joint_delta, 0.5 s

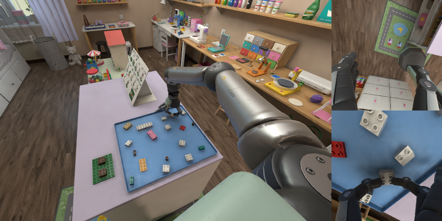R joints 90 34 -124 50 -62 21 75, 649 -414 25, 1 0 -100, 81 59 1, 17, tips 0 -18 129, 23 102 129, 0 17 131, -23 102 129. L joints -7 139 -13 100 -57 44 -160, 421 557 331, 0 0 -100, 0 -100 0, 126, tips 0 76 145, 23 -74 147, 0 -74 147, -23 -74 147. Torso joints 721. Base. Head -32 43. Camera 125 -43 673, 62 -38 -69, -52 -85 0

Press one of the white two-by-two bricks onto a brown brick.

R509504502509492498500485t500505497i500494505m500489494r500494505 L500499500501500499500500 B500500500
